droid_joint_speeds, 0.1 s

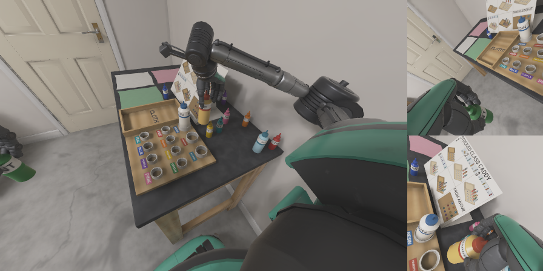R joints 81 64 -61 120 53 -116 97, 470 -316 217, -1 0 -100, 54 -84 0, 39, tips 15 19 124, 21 73 126, 4 73 125, -12 67 122, -28 69 109. L joints 71 64 -45 129 74 -83 33, 444 169 245, 1 0 -100, -91 42 -1, 24, tips 15 -26 125, 21 -64 126, 4 -65 125, -12 -59 122, -28 -61 109. Torso joints 250. Base. Head -35 40. Camera 121 -48 484, 55 -43 -71, -56 -82 7

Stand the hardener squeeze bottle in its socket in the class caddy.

[0.44, -0.29, -0.75, -0.22, 0.10, 0.22, 0.37, 0.75, 0.000, 0.000, 0.000, 0.000, 0.000, 0.000, 0.000, 0.000, 0.000, 0.000, 0.000, 0.000, 0.000, 0.000, 0.000, 0.00, -0.02, -0.01, 0.00, -0.02, -0.01, 0.01, 0.90, 0.000, 0.000, 0.000, 0.000, 0.000, 0.000, 0.000, 0.000, 0.000, 0.000, 0.000, 0.000, 0.000, 0.000, 0.000, 0.004, 0.000, 0.000, 0.00, 0.00, 0.00]
